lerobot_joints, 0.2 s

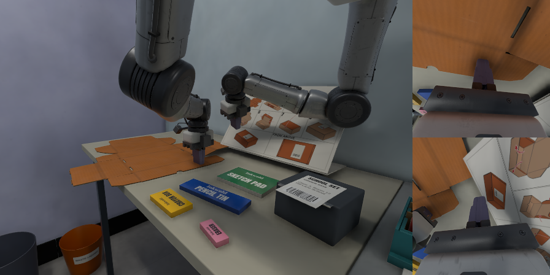R joints 1 16 -21 113 -9 -104 35, 404 -250 127, 23 -35 -91, -30 -91 28, 0. L joints 32 -6 -64 59 26 -80 53, 433 -91 16, 0 -1 -100, -6 -100 1, 0. Torso joints 498. Base. Camera -85 368 260, 70 -67 -23, -69 -72 1
{"right_j1.pos": 1.2, "right_j2.pos": 16.1, "right_j3.pos": -21.4, "right_j4.pos": 113.3, "right_j5.pos": -9.2, "right_j6.pos": -103.6, "right_j7.pos": 35.2, "right_grip.pos": 0, "left_j1.pos": 31.8, "left_j2.pos": -6.2, "left_j3.pos": -63.6, "left_j4.pos": 59.3, "left_j5.pos": 26.4, "left_j6.pos": -80.2, "left_j7.pos": 52.6, "left_grip.pos": 0, "t1.pos": 498.0, "forward.pos": 0.0, "left.pos": 0.0, "turn_left.pos": 0.0}

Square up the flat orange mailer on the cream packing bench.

{"right_j1.pos": 1.2, "right_j2.pos": 16.2, "right_j3.pos": -21.2, "right_j4.pos": 113.5, "right_j5.pos": -9.1, "right_j6.pos": -103.8, "right_j7.pos": 35.1, "right_grip.pos": 0, "left_j1.pos": 31.9, "left_j2.pos": -6.4, "left_j3.pos": -63.6, "left_j4.pos": 59.1, "left_j5.pos": 26.5, "left_j6.pos": -80.1, "left_j7.pos": 52.6, "left_grip.pos": 0, "t1.pos": 496.9, "forward.pos": 0.0, "left.pos": 0.0, "turn_left.pos": 0.0}
